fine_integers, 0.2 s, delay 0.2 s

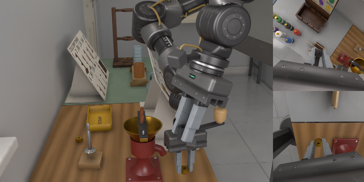R 376 68 59, 0 0 -100, 100 2 0, 25. L 477 296 317, 35 7 -94, 19 -98 0, 23. Base. Camera 683 793 618, -21 -90 -38, -97 24 -3
37623,6808,5853,-22038,-22384,36,2468,47740,29614,31687,-30450,-2958,-5544,2329,0,0,0

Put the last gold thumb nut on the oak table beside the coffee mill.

37308,6735,1888,-22653,-21803,-49,4368,47740,29599,31694,-30454,-2961,-5523,0,-2,0,4
